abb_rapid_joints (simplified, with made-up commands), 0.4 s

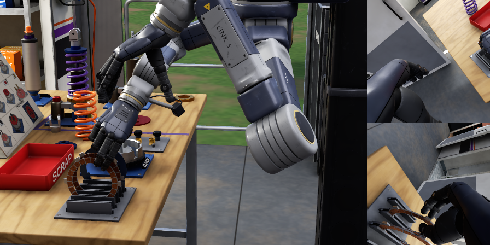R joints 3 68 -93 91 37 -50 1, 435 168 120, 50 0 -86, 0 100 0, 14, tips 15 33 125, 24 62 125, 6 61 125, -10 40 66, -21 39 59. L joints -85 -66 143 127 86 -111 15, 305 369 328, 0 0 -100, -100 0 0, 96, tips 15 12 123, 21 -106 124, 4 -106 125, -13 -107 122, -28 -104 102. Torso joints 566. Base. Camera 61 1433 603, 14 -95 -29, -99 -15 -1
T_ROB_R: MoveAbsJ [3.4,68.0,-93.5,91.4,37.1,-50.3,0.6], v10, fine, tool0;
T_ROB_R: g_MoveTo 13.6;
T_ROB_R: Set_thumb [15.1,32.8,124.6];
T_ROB_R: Set_index [23.9,61.6,125.1];
T_ROB_R: Set_middle [6.0,61.0,125.4];
T_ROB_R: Set_ring [-9.7,40.3,65.9];
T_ROB_R: Set_little [-21.1,39.2,59.4];
T_ROB_L: MoveAbsJ [-84.5,-66.4,142.9,126.9,85.8,-110.7,15.4], v10, fine, tool0;
T_ROB_L: g_MoveTo 96.0;
T_ROB_L: Set_thumb [15.0,12.0,123.1];
T_ROB_L: Set_index [21.1,-105.7,124.2];
T_ROB_L: Set_middle [4.0,-106.2,125.3];
T_ROB_L: Set_ring [-12.5,-106.9,121.5];
T_ROB_L: Set_little [-28.1,-104.4,102.2];
Set_torso [565.6];
Set_base [0.0,0.0,0.0];

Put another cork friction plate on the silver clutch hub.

T_ROB_R: g_MoveTo 1.1;
T_ROB_R: Set_thumb [15.1,40.5,124.7];
T_ROB_R: Set_index [23.9,55.5,125.2];
T_ROB_R: Set_middle [6.0,54.0,125.5];
T_ROB_R: Set_ring [-9.7,40.3,65.4];
T_ROB_R: Set_little [-21.7,39.3,58.7];
